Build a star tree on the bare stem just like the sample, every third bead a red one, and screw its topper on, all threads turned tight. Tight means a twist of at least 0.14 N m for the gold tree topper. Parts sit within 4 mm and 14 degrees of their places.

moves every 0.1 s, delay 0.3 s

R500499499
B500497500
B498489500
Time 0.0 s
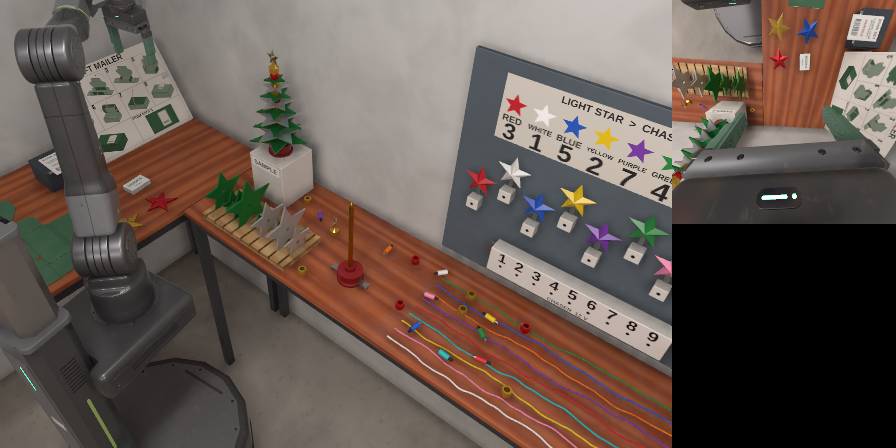C542 R367671592500600500415500553110e362624500

R502500498 B496478500
B495467500
B493458500
B492450500
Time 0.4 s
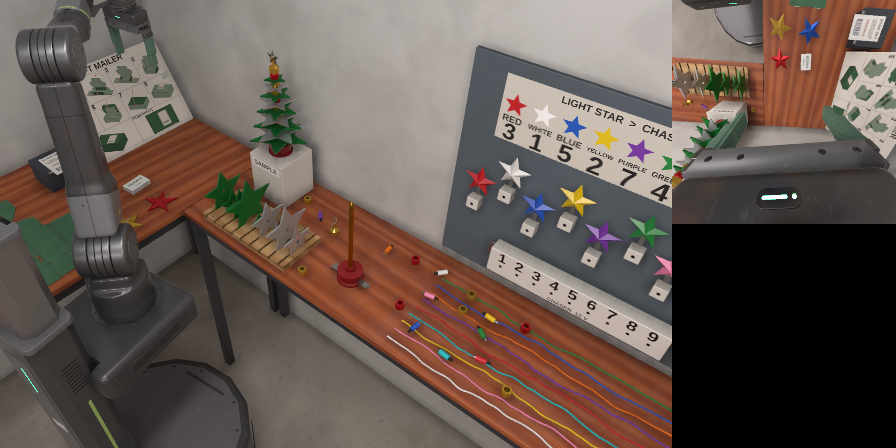C542 R368671590500600500415500553110e363624499

B491443500
B490437500
B489434500
B489433500
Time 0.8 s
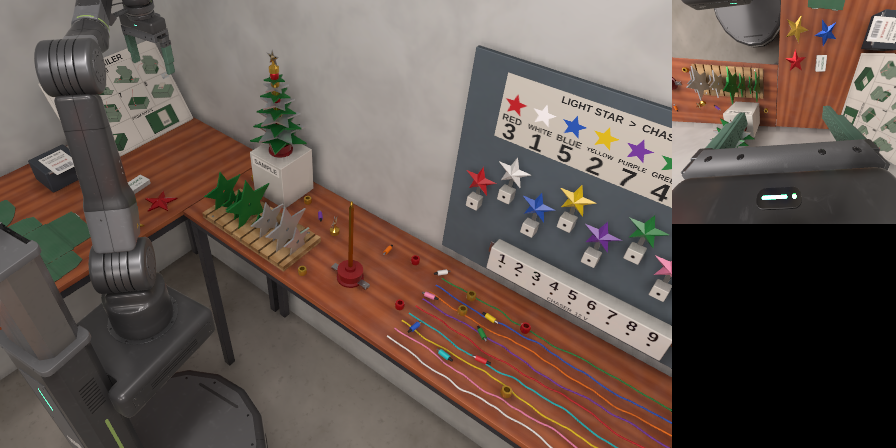C542 R383671577500600500415500553110e376624487

B489433500
B490435500
B490440500
B491446500
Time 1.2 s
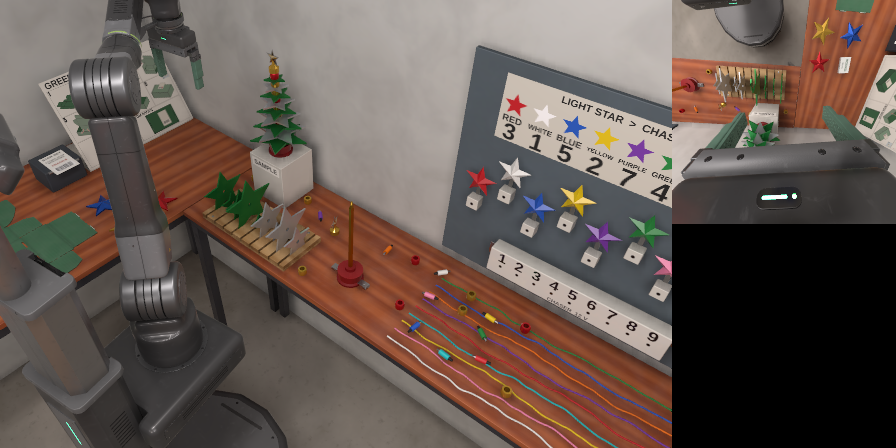C542 R405671558500600500415500553110e397624469

B493453500
B494462500
B495472500
B497483500
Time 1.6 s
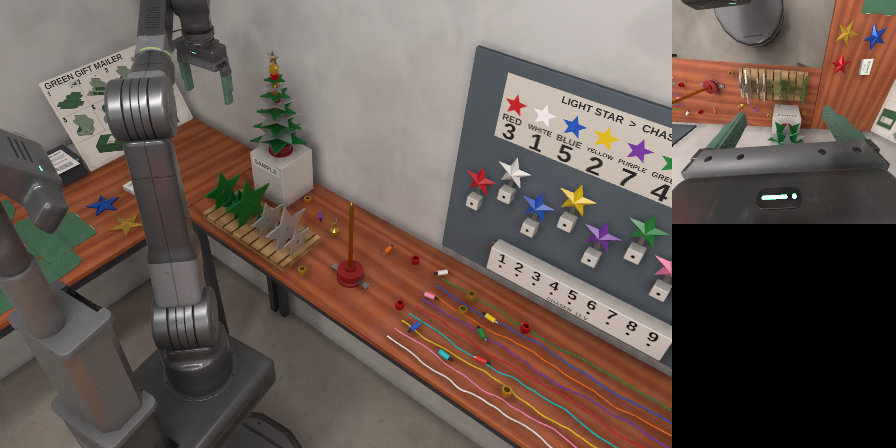C542 R424671541500600500415500553110e417624452

hold
hold
hold
hold
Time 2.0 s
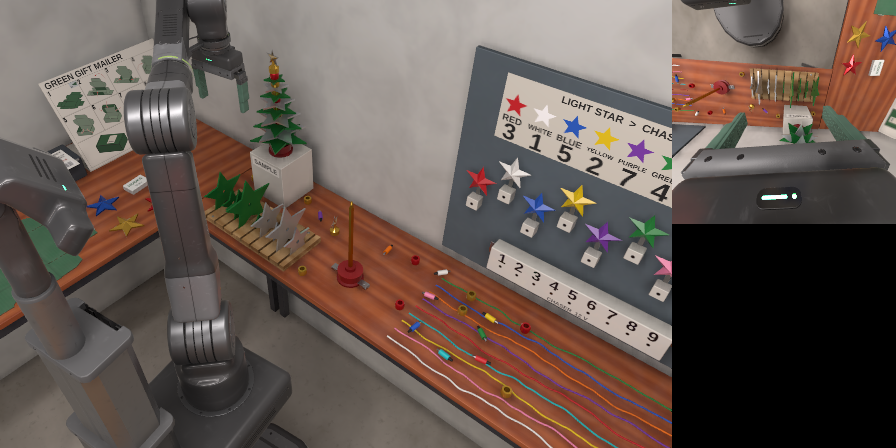C542 R432671534500600500415500553110e427624443

hold
R501507501500501500500
R501517504
R502529508500502500500
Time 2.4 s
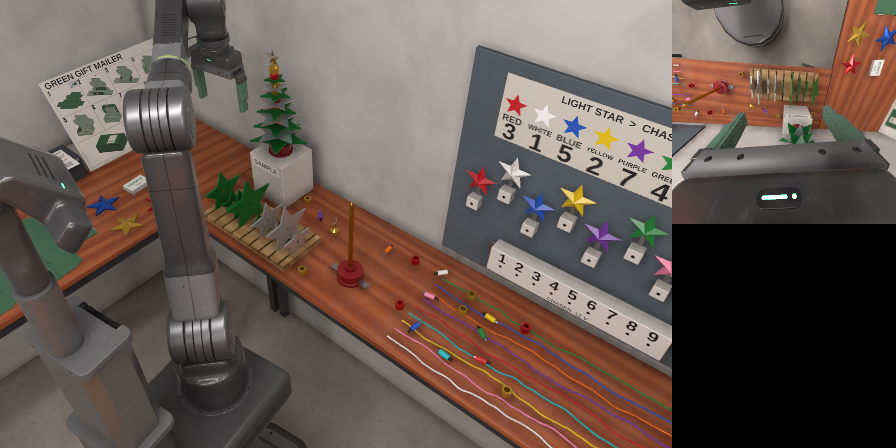C542 R432671535500600500415500553110e427624443

R503539510500503500460
R503549513500504500460
R503555515500504500460
R503558516500504500460
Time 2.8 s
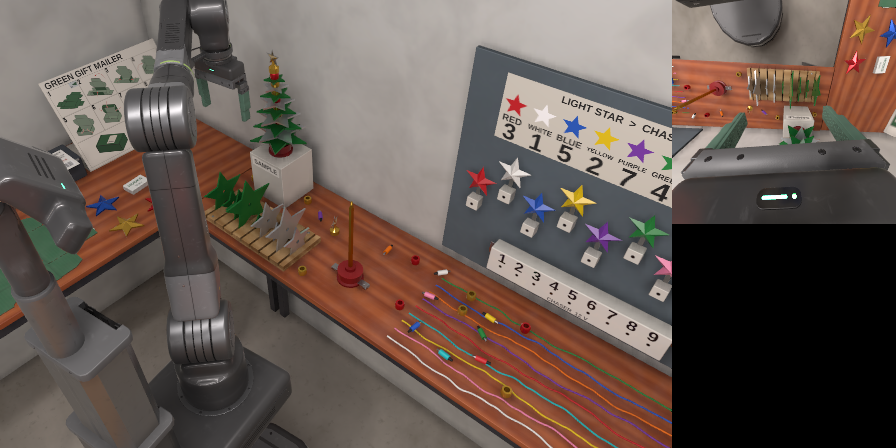C542 R432680537500600500417500555110e426625445

R503557515501503500460
R503557515501503500460
R503557514501504500500
R503555513501504500500
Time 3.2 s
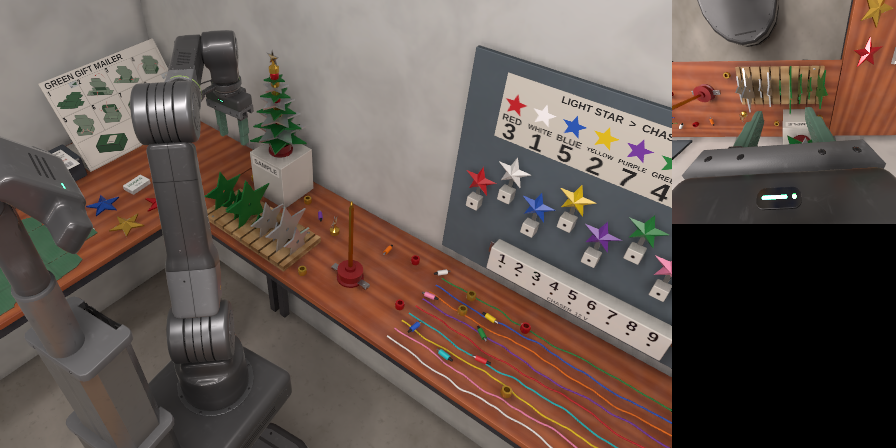C542 R433704544500600499420501560049e426627453

R502550510501503500500
R501538506501502500500
R501526503
R501515500
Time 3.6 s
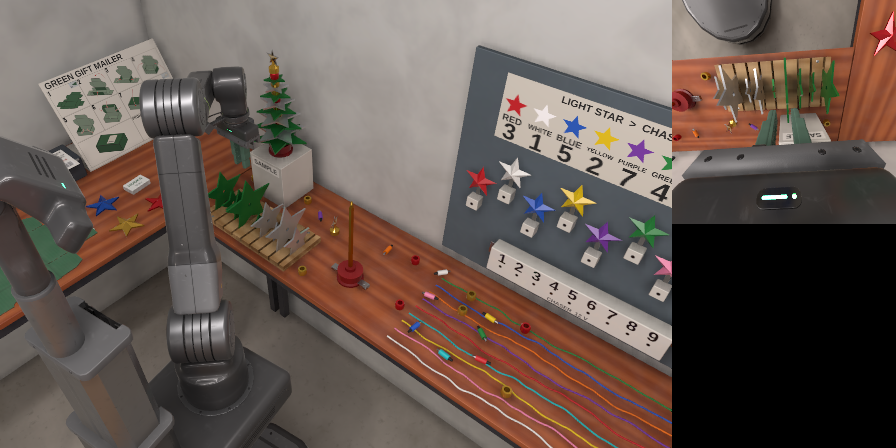C542 R434729550500600500423500564020e426632465

R501509499
hold
hold
hold
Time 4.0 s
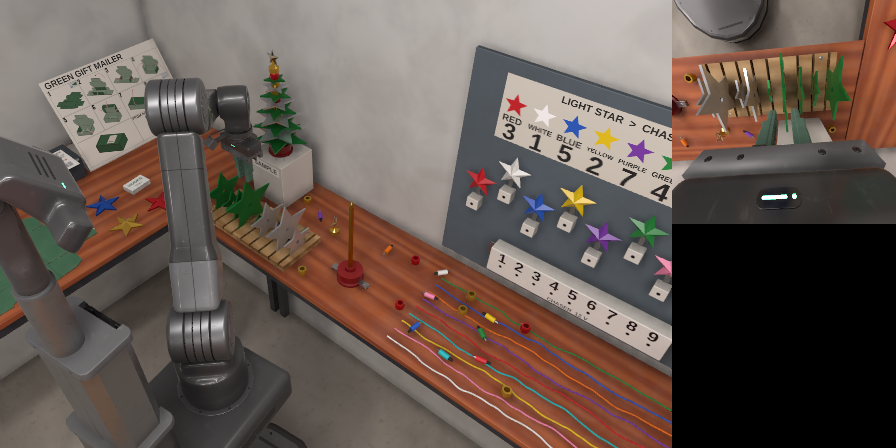C542 R435739552500600500424500565020e425636471

R500499499
hold
R500498498
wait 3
R500507499
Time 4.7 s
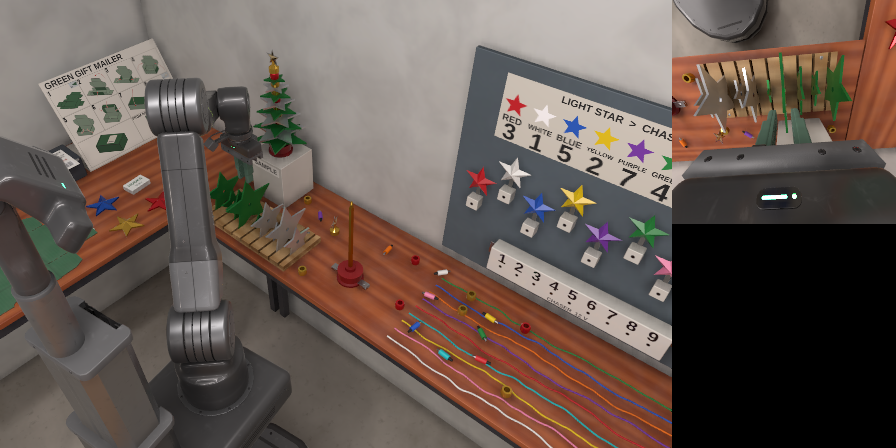C542 R435740552500600500424500565020e425636472

R500515499500501500500
R500520499
R500519499
R500514499500500501500
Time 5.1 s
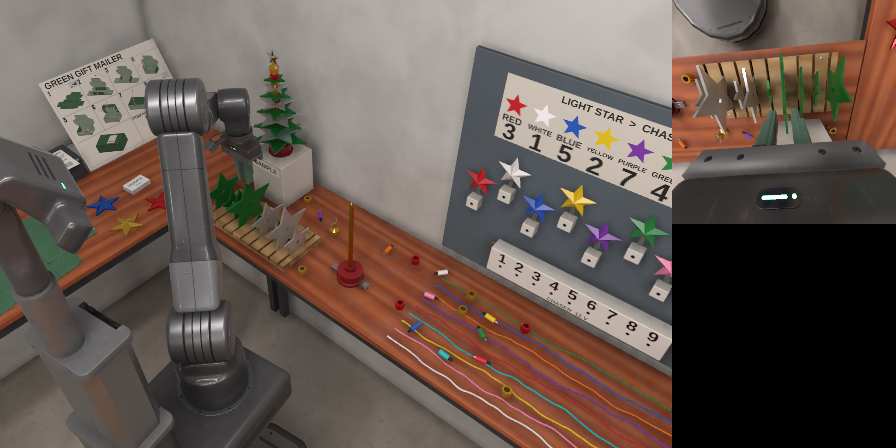C542 R435742552500600500424500565020e425636472

R500508499
R500503499
hold
hold
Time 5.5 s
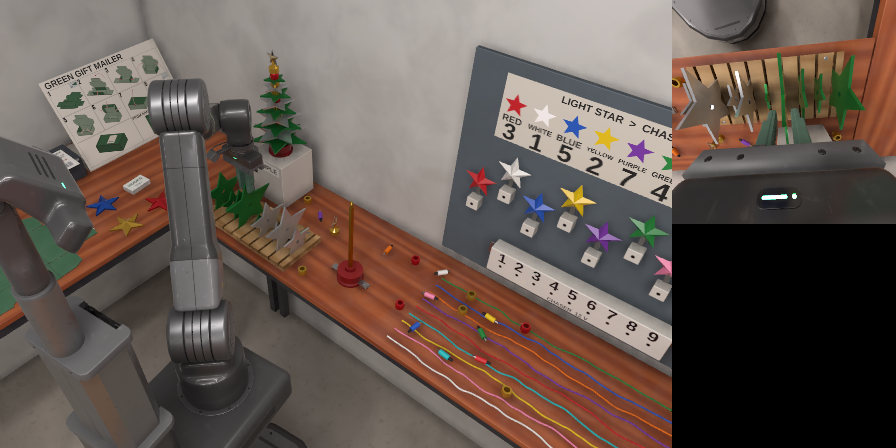C542 R434749552499600500425500566020e425638476

R501499498500500500480
hold
hold
R500499499
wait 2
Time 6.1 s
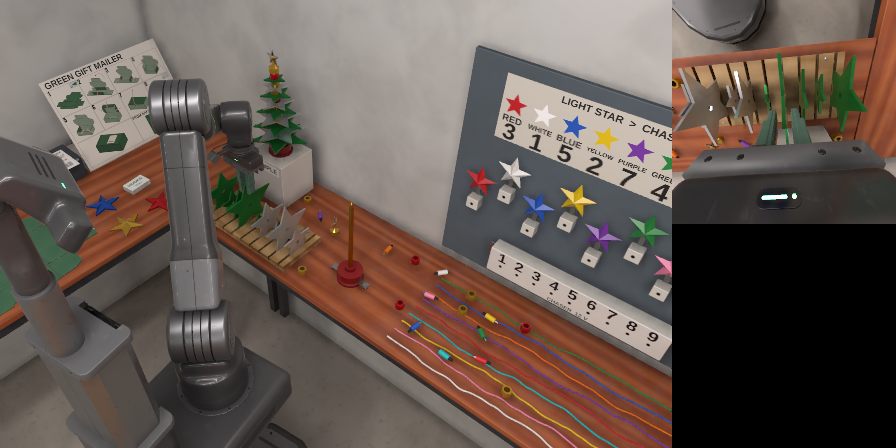C542 R434750552499600500425500566020e425639476

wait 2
R500490499
R500480498501500499500
R499469491501498496500
R498462482501495492500
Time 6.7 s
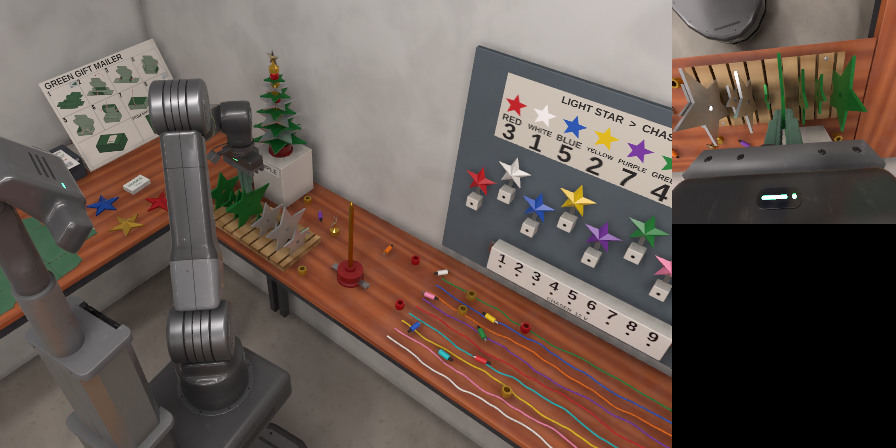C542 R434749552499600499425500566005e425639476

R498456473501492486500
R501452466501490480500
R510452460500488473500
R520454458498487467500
